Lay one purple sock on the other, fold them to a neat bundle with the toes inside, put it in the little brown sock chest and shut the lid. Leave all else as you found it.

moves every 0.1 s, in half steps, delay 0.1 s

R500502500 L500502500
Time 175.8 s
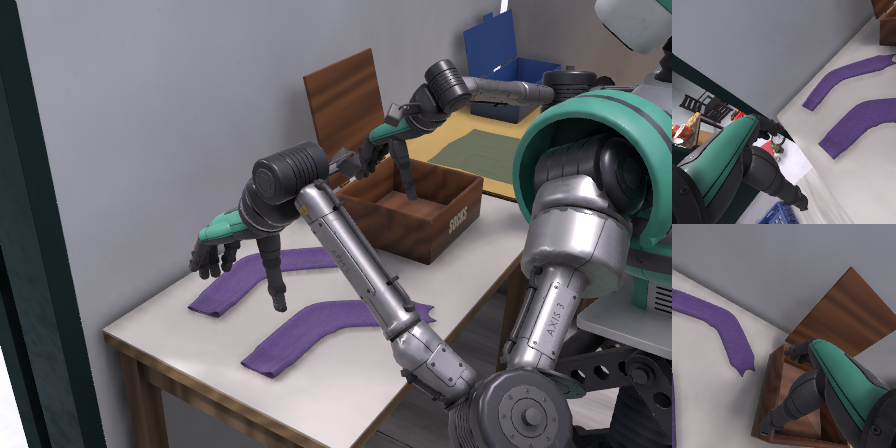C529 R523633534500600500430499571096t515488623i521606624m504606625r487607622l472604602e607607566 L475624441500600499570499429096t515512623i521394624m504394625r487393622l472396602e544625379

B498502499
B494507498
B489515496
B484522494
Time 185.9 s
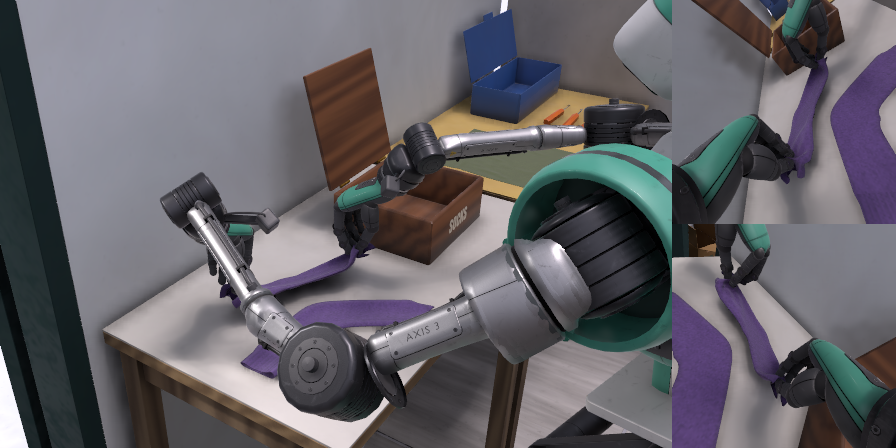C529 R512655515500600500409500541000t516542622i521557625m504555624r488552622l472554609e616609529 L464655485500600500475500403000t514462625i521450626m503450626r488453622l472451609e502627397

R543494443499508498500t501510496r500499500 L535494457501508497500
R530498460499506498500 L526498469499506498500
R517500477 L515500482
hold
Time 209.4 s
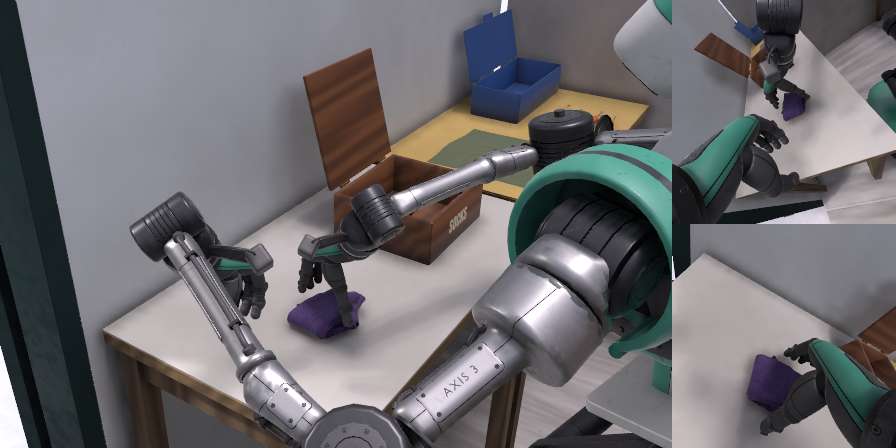C529 R497663485500600500441500581096t515487623i521604625m504606625r487607621l472603603e587606505 L470640442499600500460500408046t515484624i521423625m504422625r488422621l472420609e508621361

R500526500
R500518500
R500512500t500503501i500499500m500499500r500498500l500499501
Rt500512502i500494501m500494500r500493500l500495503
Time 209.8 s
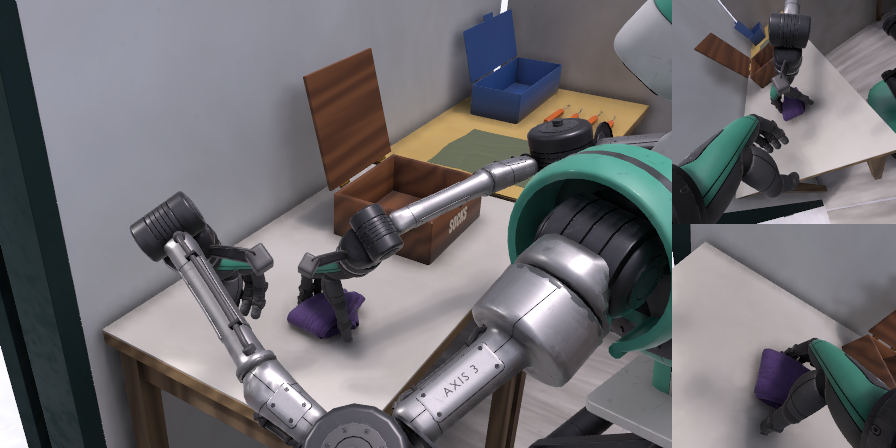C529 R497669485500600500441500581096t515487623i521604625m504606625r487607621l472603603e587608503 L470640442499600500460500408046t515484624i521423625m504422625r488422621l472420609e508621361

Rt500517501i500490500m500488500r500488500l500491505
Rm500487500r500487500l500492504
R502504499500500500500t500510499i500495498m500487500r500487500l501490504
Rt500511500i500492499m500487500r500487500l500489502
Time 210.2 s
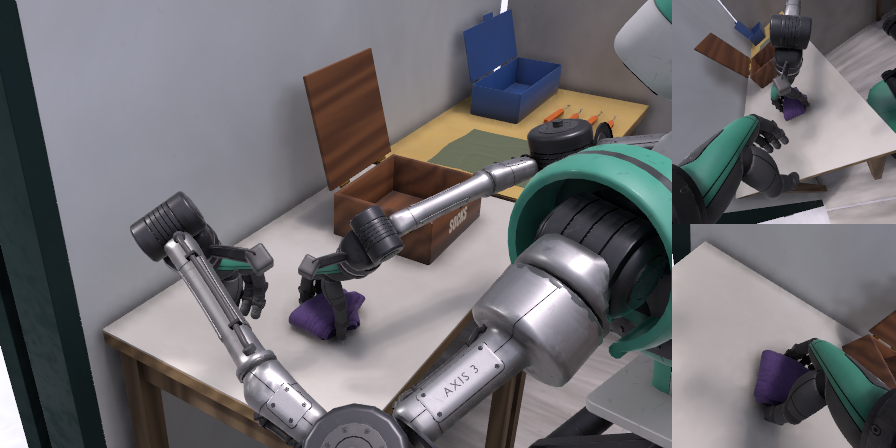C529 R497670485499600500441500581076t515504624i521593626m504597625r488595621l472594607e587608503 L470640442499600500460500408046t515484624i521423625m504422625r488422621l472420609e508621361

Rt500515500i500488500m500488500r500487500l500488501
Rt500513500i500487500m500488500r500488500l500490500
Rt500504500i500488500m500488500r500494500l500492499
Rt500502500i500495500m500490500r500495500l500496500
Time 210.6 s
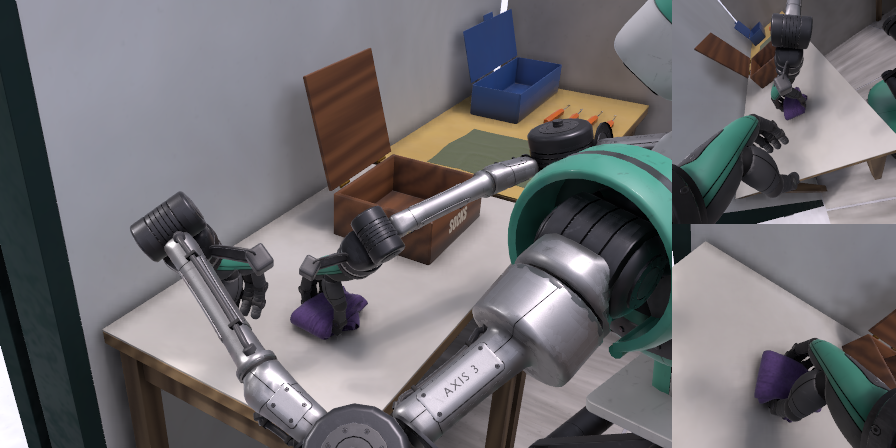C529 R497670485499600500441500581049t515517624i521581625m504582625r488578621l472580610e588608503 L470640442499600500460500408046t515484624i521423625m504422625r488422621l472420609e508621361

R498506501t500502500i500495500m500495500r500496500l500497500
Ri500495500m500497500
R499504498t501501500i500499500m500500501r500496500l500496500
Rt501506499i500497499m500498500r500496500l500496500
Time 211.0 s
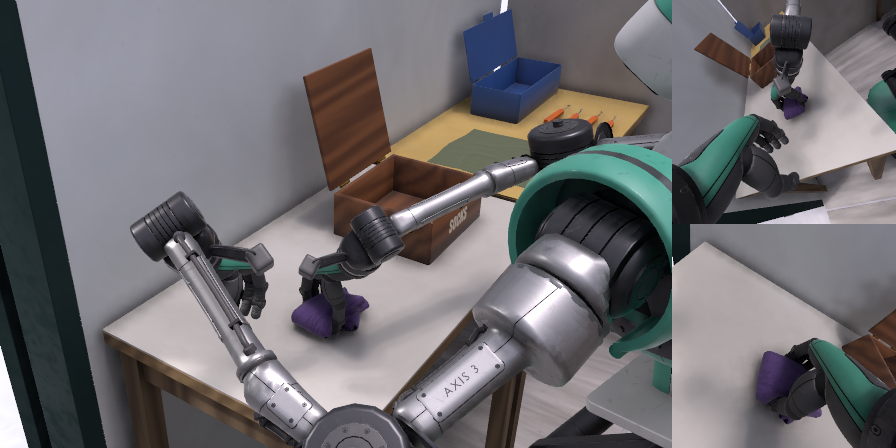C529 R497669485499600500441499581040t515519624i521575625m504573625r488573621l472575609e588608503 L470640442499600500460500408046t515484624i521423625m504422625r488422621l472420609e508621361

Rt501507499i500496499
Rm500497499r500498500l500498500
Rt500504500i500497500r500498500l500498500
R500504500t500503500m500498500r500498500
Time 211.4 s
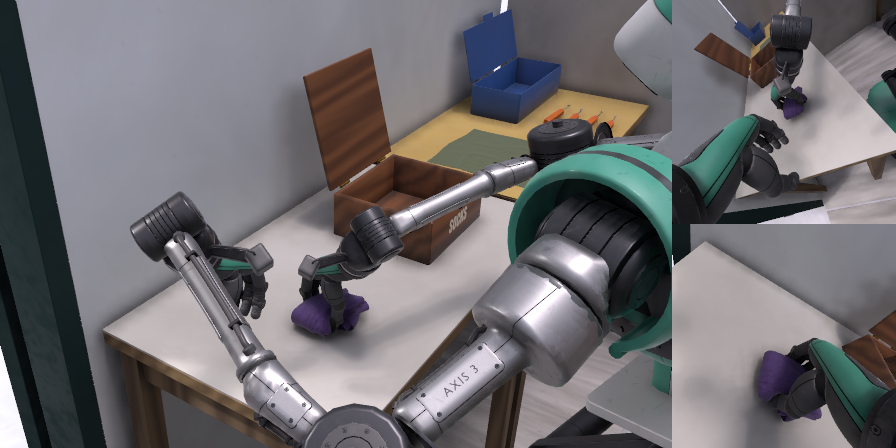C529 R497670485499600500441500581032t516525623i521572625m504571625r488569621l472571609e587608503 L470640442499600500460500408046t515484624i521423625m504422625r488422621l472420609e508621361

Ri500497500m500498500r500498500l500498500
R500506500r500498500l500498500
Rt499500500r500498500l500498500
Rt500499500i500499500r500498500
R500504500
Rt500498501i500500501m500499501
hold
Rr500499500l500499500
Rt500501500i500499500m500498500r500498500l500497500
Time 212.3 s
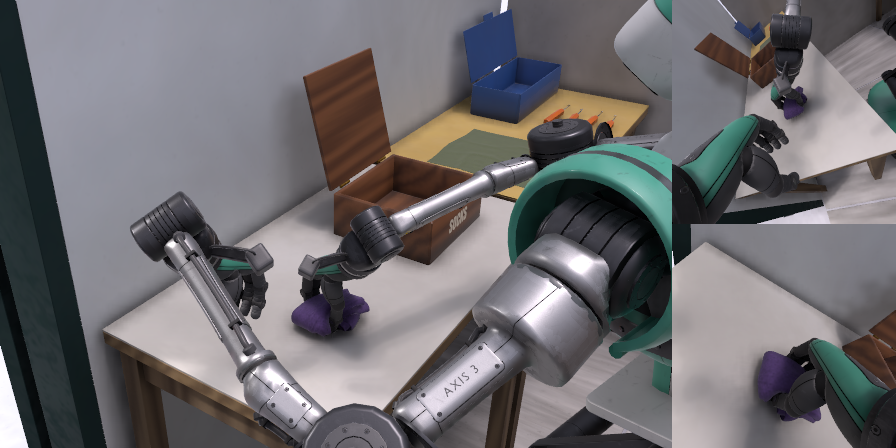C529 R497669485499600500441500581029t515525624i521570626m504568625r488565621l472567609e587608503 L470640442499600500460500408046t515484624i521423625m504422625r488422621l472420609e508621361

hold
Rr500498500
hold
Ri500498500
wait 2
Rm500499500r500499500
Rl501499500
R502500499
R502492499
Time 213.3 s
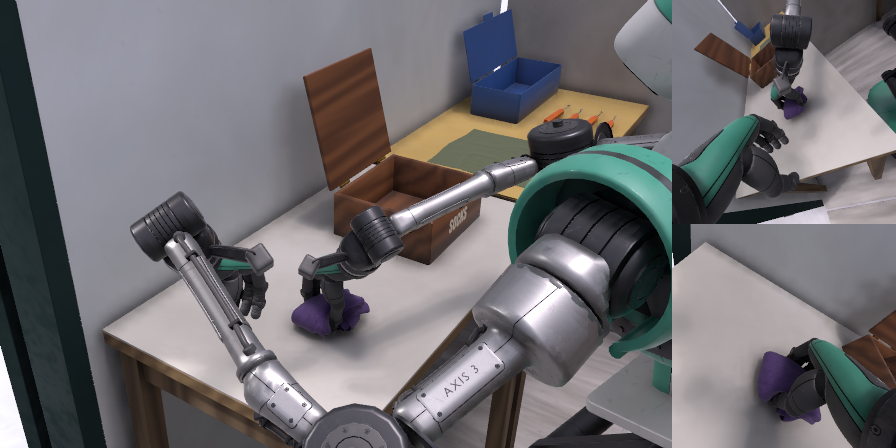C529 R497669485499600500441499581027t515525624i521569626m504566625r488562622l472564609e587608503 L470640442499600500460500408046t515484624i521423625m504422625r488422621l472420609e508621361

R501476502t500501500
R500462504
R502452508
R506448510t500501500i500499500m500499500r500499500
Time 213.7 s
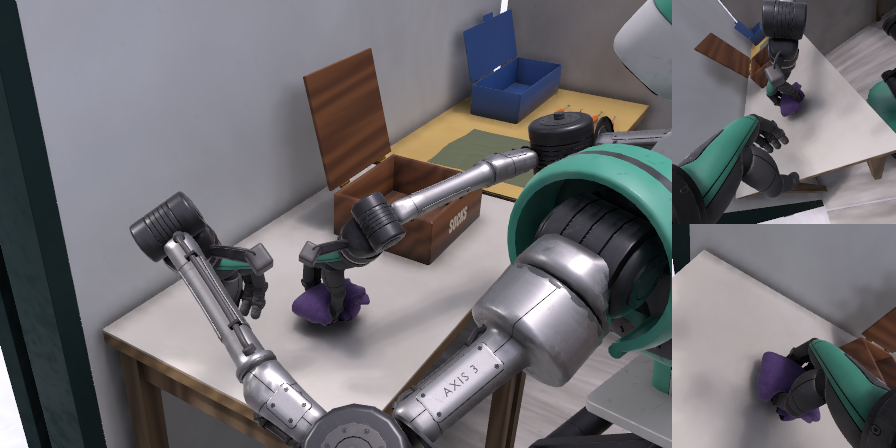C529 R497663485499600500441500581026t516525624i521568626m504566625r488562622l473563609e588606505 L470640442499600500460500408046t515484624i521423625m504422625r488422621l472420609e508621361

R505452513l500499500
R505462513t499501500
R504476507t499502500i500499500r500499500
Rm500499500
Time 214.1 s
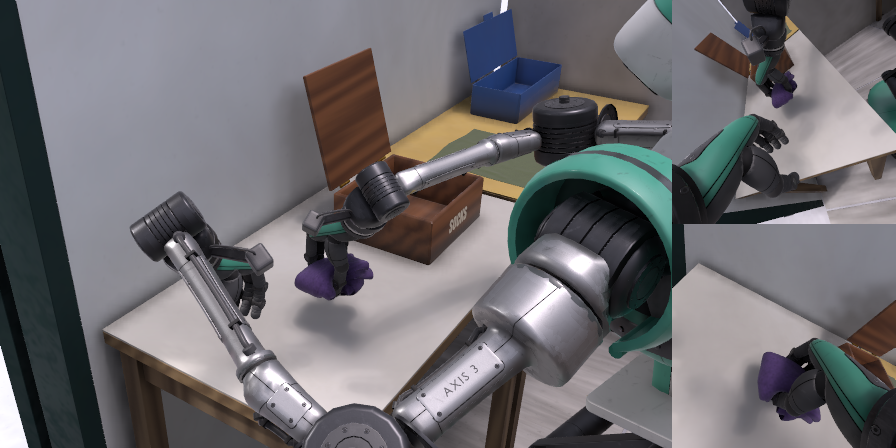C529 R499653488499600500441500581025t515526625i521567626m504565625r488561622l473562609e589601508 L470640442499600500460500408046t515484624i521423625m504422625r488422621l472420609e508621361

Rl500499500
Rt500502500i500499500m500499500r500499500
Ri500498500m500499500l500499500
R500502500r500499500l500499500
Rm500498500r500499500l500499500
Rt500502500i500499500r500498500l500499500
Rl500499500
Ri500498500m500499500l500499500
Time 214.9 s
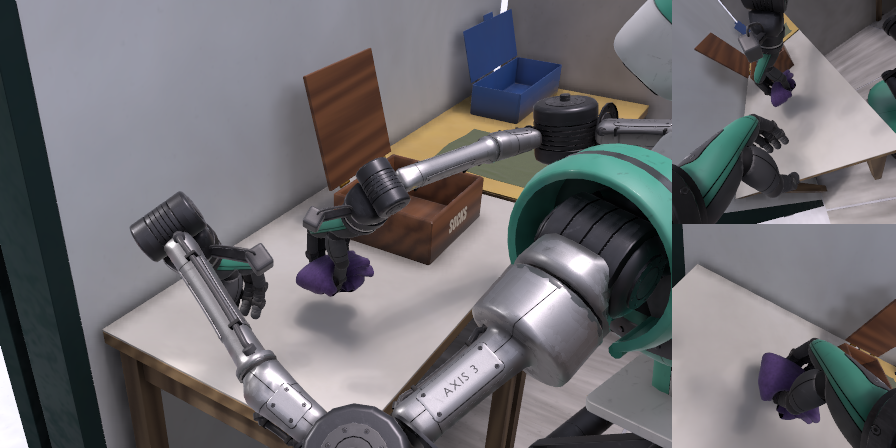C529 R499653488499600500441500581020t515528625i521565626m504562626r488558622l473560609e589600509 L470640442499600500460500408046t515484624i521423625m504422625r488422621l472420609e508621361

R504498507t500502500m500498500r500499500l500498500
R507490517500498500500r500499500
R516478532500494500500t500503499i500498499r500498500
R525468548500492500500m500498499l500499500
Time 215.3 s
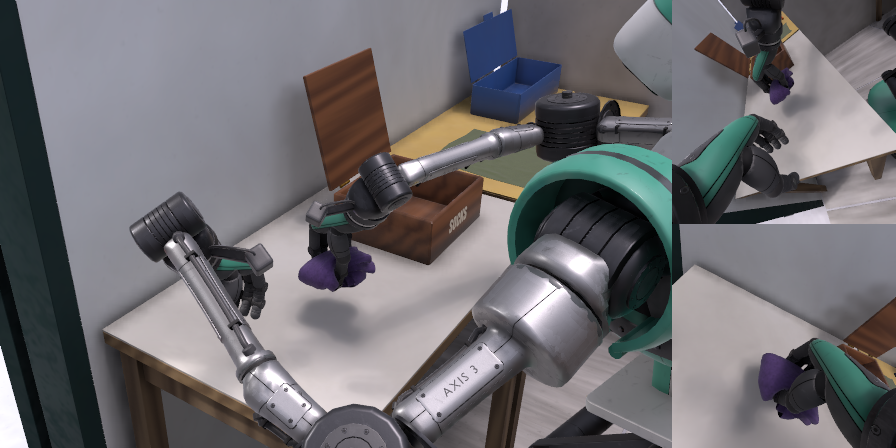C529 R500651490499600500440500580018t515529625i521564626m504561626r488557622l472559609e590600510 L470640442499600500460500408046t515484624i521423625m504422625r488422621l472420609e508621361

R532460564500492500500e547484554
R537452576500490500500e555482556
R539454581499488498500
R540460583499488498500
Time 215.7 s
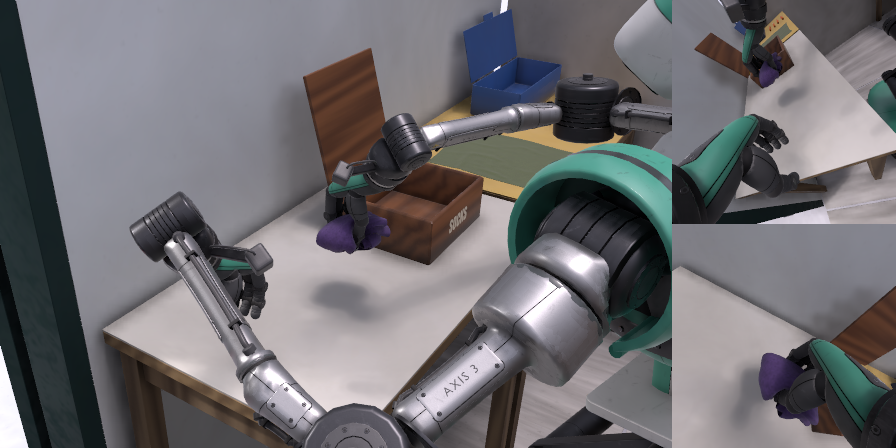C529 R507641505499600500435499576016t515530624i521563625m504560625r488556622l472558609e599596521 L470640442499600500460500408046t515484624i521423625m504422625r488422621l472420609e508621361

R542470586500488500500
R544482590500488500500
R545494592500488500500
R546500593500488500500
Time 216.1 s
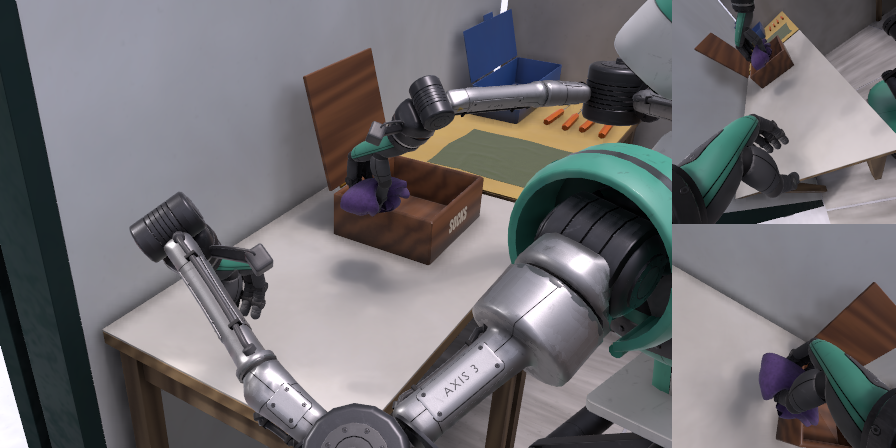C529 R516636523500600500428500570016t515530624i521563625m504560625r488556622l472558609e614593532 L470640442499600500460500408046t515484624i521423625m504422625r488422621l472420609e508621361

R547502595500488500500
R546504596499488498500
R545504594499488498500
R546504593500486500500
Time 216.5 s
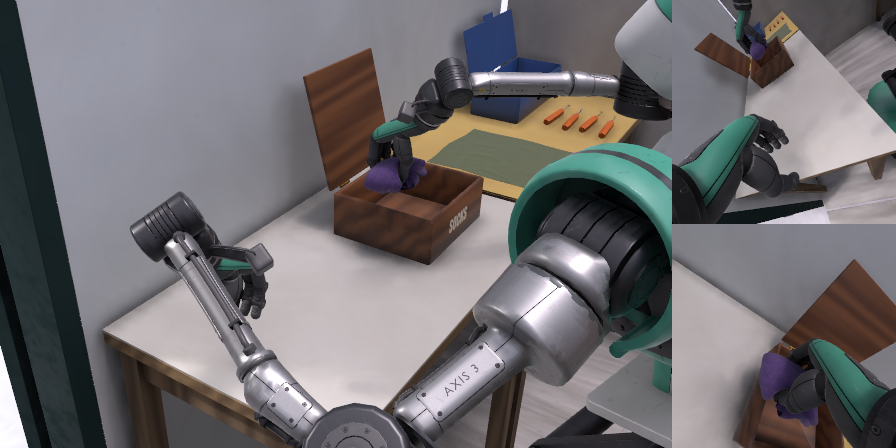C529 R527636544500600500422500563016t515530624i521563625m504560625r488556622l472558609e629593538 L470640442499600500460500408046t515484624i521423625m504422625r488422621l472420609e508621361

R545504587501488502500
R538504575500490500500
R527504556500494500500
R516502537500496500500
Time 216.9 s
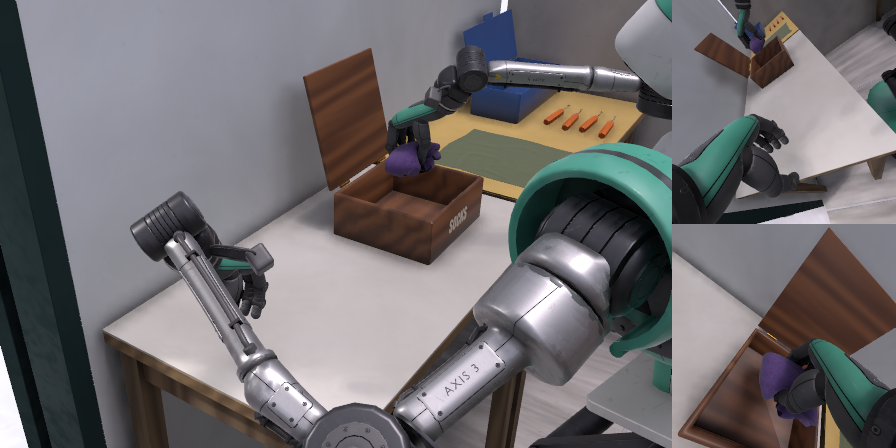C529 R536636562500600500417500556016t515530624i521563625m504560625r488556622l472558609e640593539 L470640442499600500460500408046t515484624i521423625m504422625r488422621l472420609e508621361

R509502520
hold
R500502500
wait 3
R500502500500498500500
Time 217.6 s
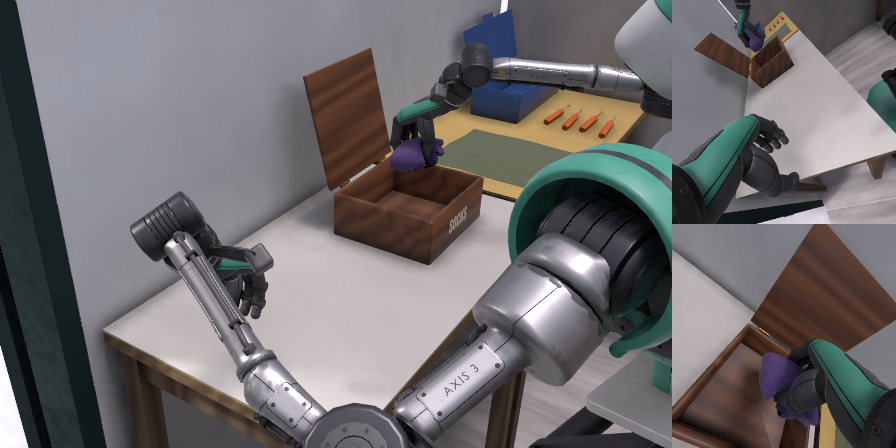C529 R537636565500600500416500555016t515530624i521563625m504560625r488556622l472558609e642593540 L470640442499600500460500408046t515484624i521423625m504422625r488422621l472420609e508621361

hold
R500504500
R499520498
R499538498502500499500
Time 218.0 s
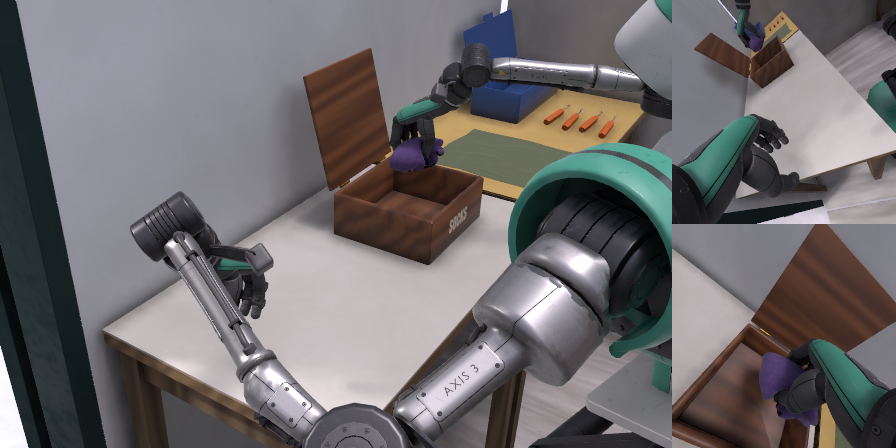C529 R537636565500600500416500554016t515530624i521563625m504560625r488556622l472558609e642594540 L470640442499600500460500408046t515484624i521423625m504422625r488422621l472420609e508621361

R501560497
R502576499
R500584500
R500580500
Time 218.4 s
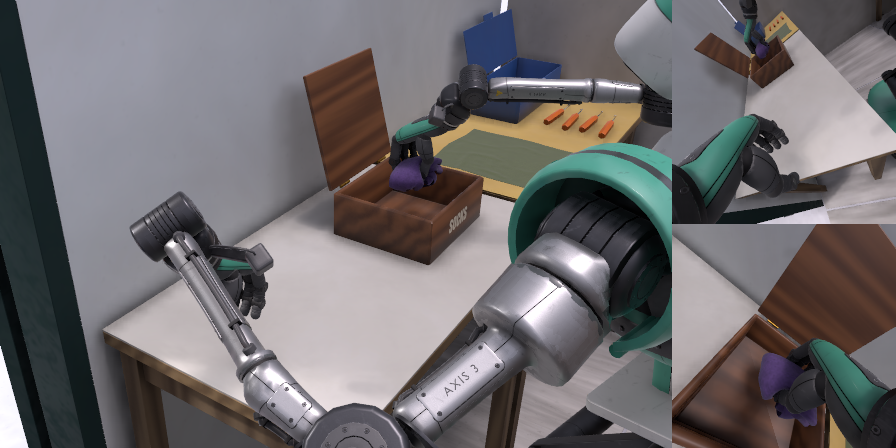C529 R537648565501600500416500554016t515530624i521563625m504560625r488556622l472558609e642598539 L470640442499600500460500408046t515484624i521423625m504422625r488422621l472420609e508621361

R500572500
R500560500501500502500
R500542500
R499526498t500501500
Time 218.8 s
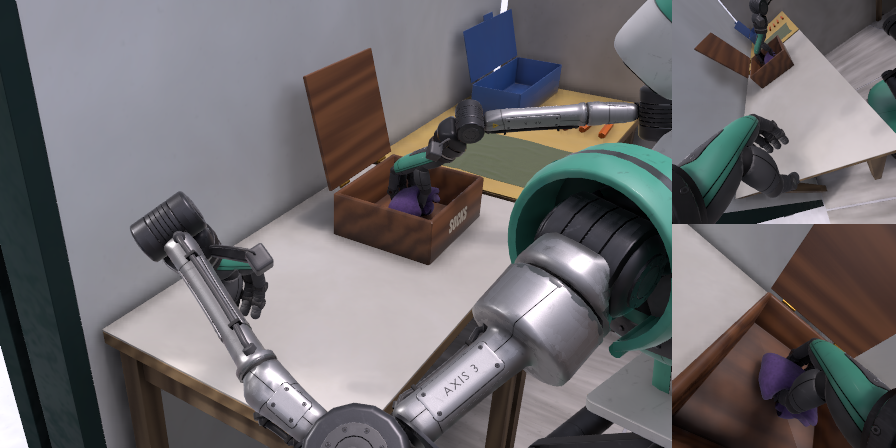C529 R537663565500600500416500554016t515530624i521563625m504560625r488556622l472558609e641604538 L470640442499600500460500408046t515484624i521423625m504422625r488422621l472420609e508621361

R502514499t500494501i501507501m500508501r499509502l499508502
Rt500480502i501521502m500523502r500521502l498523502
Rt500471500i500528501m500527501r500532500l499527500
Rt500477499i500522499r501524499l501522497
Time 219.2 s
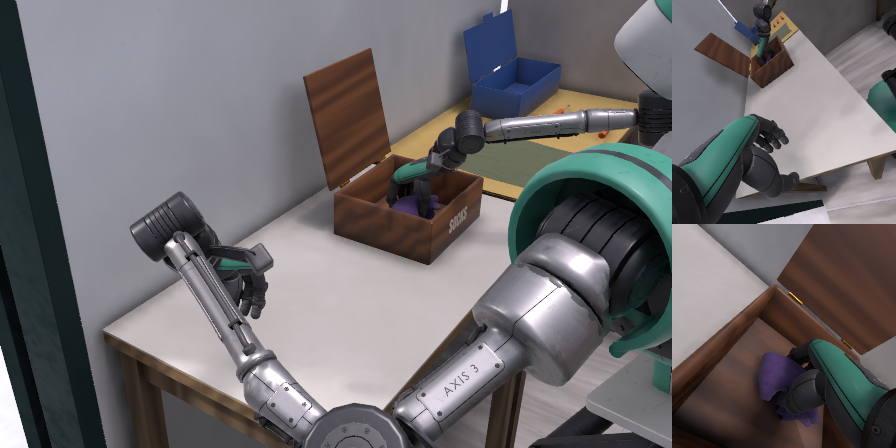C529 R537666565500600501416500554033t515523626i521572626m504570626r487566624l471569612e641605537 L470640442499600500460500408046t515484624i521423625m504422625r488422621l472420609e508621361

Rm500514498l502513496
Rt500495499i500504499r500509499l501509496
Rr500506499
hold
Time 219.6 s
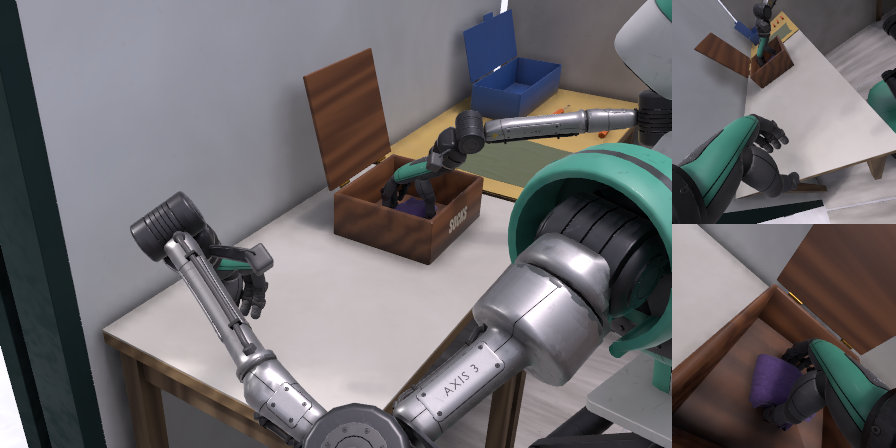C529 R537666565500600501416500554078t515500625i521594626m504593625r488591623l473590609e641605537 L470640442499600500460500408046t515484624i521423625m504422625r488422621l472420609e508621361

hold
hold
hold
R499490498
R497478499
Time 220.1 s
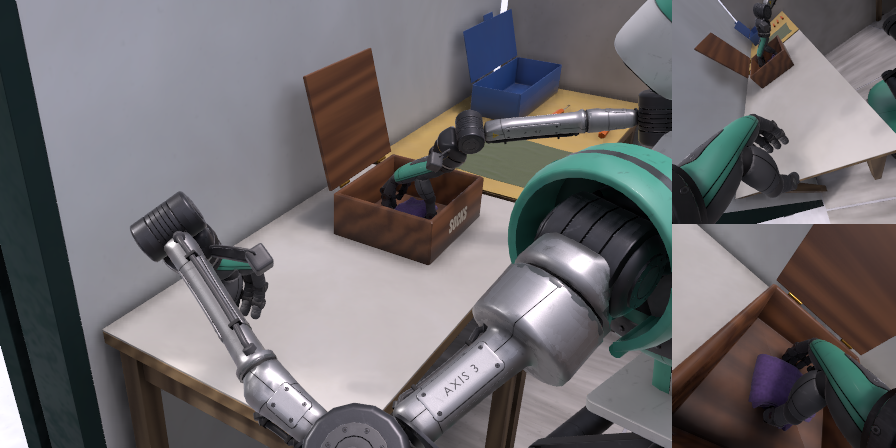C529 R537666565500600501416500554080t515499624i521594625m504595625r488595622l473592608e641605537 L470640442499600500460500408046t515484624i521423625m504422625r488422621l472420609e508621361

R498458501
R500442500
R497424499
R492416502501500502500t500504500i500498500m500497500r500498500l500496501
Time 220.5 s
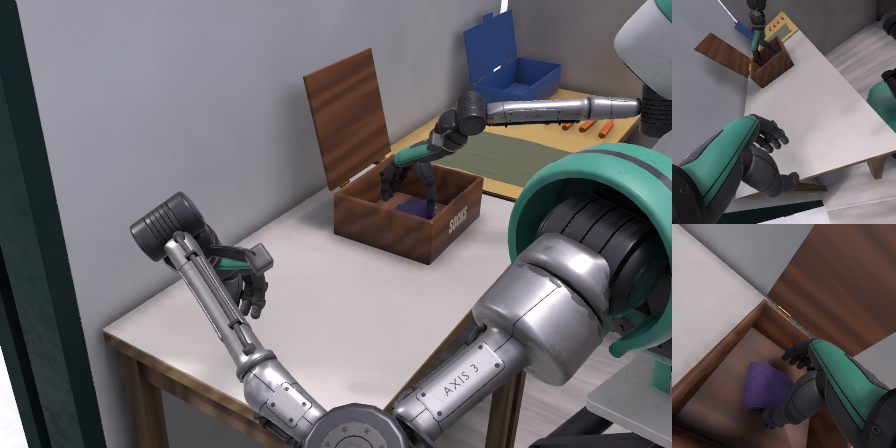C529 R537655565500600501416499554080t515499624i521594625m504595625r488595622l473592608e641602538 L470640442499600500460500408046t515484624i521423625m504422625r488422621l472420609e508621361

R481412504504500507500t500509500i500492500m500491500r500492500l500494501
R472412504506500510500t500513500i500488500m500488500r500488500l500496500
R464412505508500514500t500511500i500488500m500489500r500488500l499501499
R456416504510500517500t500504500i500499500m500499500r500495500l499500498
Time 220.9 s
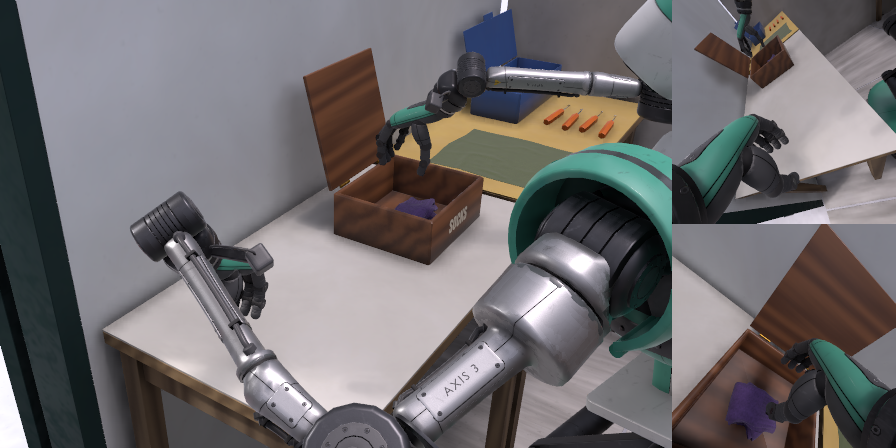C529 R532636566494600504416493554059t515510624i521584625m504584625r488585622l474583611e640595539 L470640442499600500460500408046t515484624i521423625m504422625r488422621l472420609e508621361

R452416504512500521500i500499500m500499500l499505498
R453416506514500520500t499500500i500499500r500499500l499500498
R453414506513500518500t500505500i500495500m500497500l500498499
R453414506513500518500t500501500i500499500m500500501l500497500
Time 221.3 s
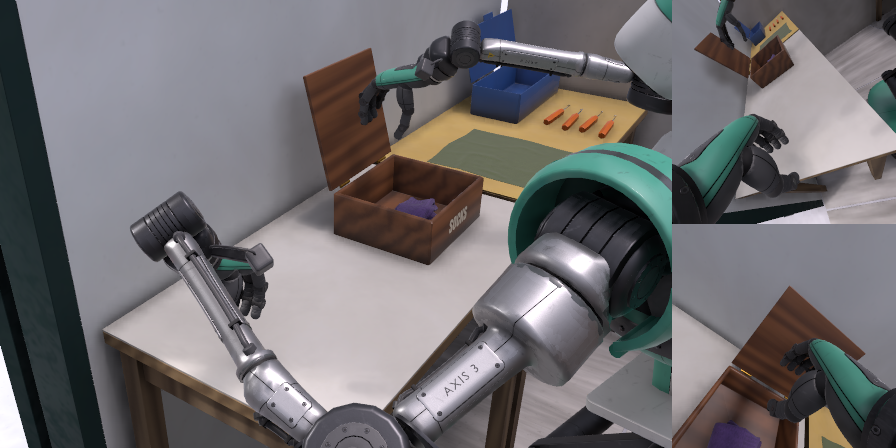C529 R522617568480597513418476552054t515513624i521581626m504582625r488581622l473584609e636591539 L470640442499600500460499408046t515484624i521423625m504422625r488422621l472420609e508621361

R452416504511500519500t500505500i500498500m500498500
R455418505512500521500t500499500i500500499
R459426505513500518500t500499500i500499500
R465440504511500515500
